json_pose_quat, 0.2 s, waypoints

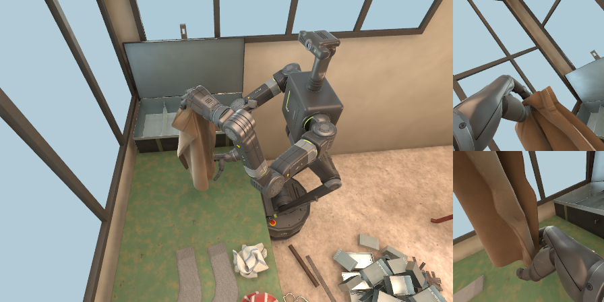R 503 222 988, 56 65 -52, 79 -61 9, 60, tips 15 9 125, 21 84 126, 4 84 125, -12 83 122, -28 86 109. L 537 230 1422, 51 -57 -64, -44 47 -76, 4, tips 15 -37 124, 22 -55 126, 10 -57 128, -13 -48 122, -27 -49 109. Base. Camera 489 870 1933, -7 -64 -77, -99 11 0
{"right": {"position": [0.503, 0.222, 0.988], "rotation": [0.179, -0.773, -0.406, -0.454], "gripper": 0.060, "thumb": [0.015, 0.009, 0.125], "index": [0.021, 0.084, 0.126], "middle": [0.004, 0.084, 0.125], "ring": [-0.012, 0.083, 0.122], "little": [-0.028, 0.086, 0.109]}, "left": {"position": [0.537, 0.230, 1.422], "rotation": [0.148, -0.329, 0.845, -0.395], "gripper": 0.004, "thumb": [0.015, -0.037, 0.124], "index": [0.022, -0.055, 0.126], "middle": [0.010, -0.057, 0.128], "ring": [-0.013, -0.048, 0.122], "little": [-0.027, -0.049, 0.109]}, "base": [0.000, 0.000, 0.000]}

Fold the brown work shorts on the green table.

{"right": {"position": [0.507, 0.227, 0.983], "gripper": 0.062, "thumb": [0.015, 0.008, 0.125], "index": [0.021, 0.085, 0.126], "middle": [0.004, 0.086, 0.125], "ring": [-0.012, 0.086, 0.122], "little": [-0.027, 0.087, 0.109]}, "left": {"position": [0.537, 0.230, 1.423], "gripper": 0.000, "thumb": [0.021, -0.075, 0.103], "index": [0.019, -0.030, 0.115], "middle": [0.005, -0.039, 0.119], "ring": [-0.013, -0.048, 0.121]}}
